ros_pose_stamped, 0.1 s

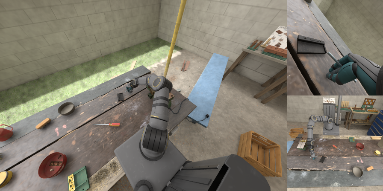R 585 -173 827, 0 0 -100, 97 23 0, 3, tips 13 30 104, 20 45 106, 5 46 105. Base. Head -38 52. Camera -1 111 1559, 49 -39 -78, -62 -78 0
pose: {position: {x: 0.5853, y: -0.1731, z: 0.8272}, orientation: {x: 0.622, y: 0.783, z: 0.000, w: 0.000}}
gripper: {position: 0.0028}
thumb: {thumb_x: 0.0127, thumb_y: 0.0300, thumb_z: 0.1040}
index: {index_x: 0.0204, index_y: 0.0448, index_z: 0.1056}
middle: {middle_x: 0.0050, middle_y: 0.0459, middle_z: 0.1050}
base: {forward: 0.0000, left: 0.0000, turn_left: 0.000}
head: {pan: -0.669, tilt: 0.899}

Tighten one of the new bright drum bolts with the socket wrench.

pose: {position: {x: 0.5849, y: -0.1735, z: 0.8335}, orientation: {x: 0.622, y: 0.783, z: 0.000, w: 0.000}}
gripper: {position: 0.0001}
thumb: {thumb_x: 0.0137, thumb_y: 0.0382, thumb_z: 0.1010}
index: {index_x: 0.0190, index_y: 0.0397, index_z: 0.1036}
middle: {middle_x: 0.0045, middle_y: 0.0416, middle_z: 0.1029}
base: {forward: 0.0002, left: 0.0000, turn_left: 0.000}
head: {pan: -0.667, tilt: 0.899}
